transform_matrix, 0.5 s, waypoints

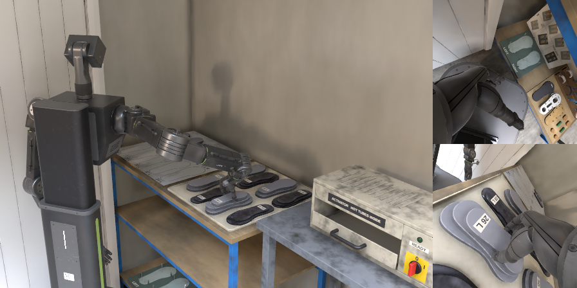R 131 -561 880, 14 -10 -98, 57 82 0, 30, tips 13 10 105, 13 68 106, 6 37 59, -8 34 53, -17 33 48. L 154 10 471, -3 -88 -48, -53 -39 75, 81, tips 13 10 103, 18 -89 104, 3 -90 105, -10 -90 102, -24 -88 86. Base. Camera -1619 -1104 1804, 88 30 -36, 32 -95 0
right matrix: -0.806 0.574 0.144 0.131 0.565 0.819 -0.101 -0.561 -0.175 0.000 -0.985 0.880; gripper: 0.030; thumb: 0.013 0.010 0.105; index: 0.013 0.068 0.106; middle: 0.006 0.037 0.059; ring: -0.008 0.034 0.053; little: -0.017 0.033 0.048
left matrix: 0.846 -0.532 -0.029 0.154 -0.278 -0.394 -0.876 0.010 0.454 0.750 -0.481 0.471; gripper: 0.081; thumb: 0.013 0.010 0.103; index: 0.018 -0.089 0.104; middle: 0.003 -0.090 0.105; ring: -0.010 -0.090 0.102; little: -0.024 -0.088 0.086
base: 0.000 0.000 0.000

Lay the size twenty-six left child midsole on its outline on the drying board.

right matrix: -0.806 0.574 0.144 0.158 0.565 0.819 -0.100 -0.540 -0.175 0.001 -0.984 0.897; gripper: 0.012; thumb: 0.014 0.025 0.102; index: 0.014 0.054 0.103; middle: 0.006 0.037 0.055; ring: -0.008 0.034 0.049; little: -0.017 0.033 0.045
left matrix: 0.847 -0.531 -0.029 0.154 -0.277 -0.393 -0.877 0.010 0.454 0.751 -0.480 0.471; ring: -0.011 -0.090 0.102
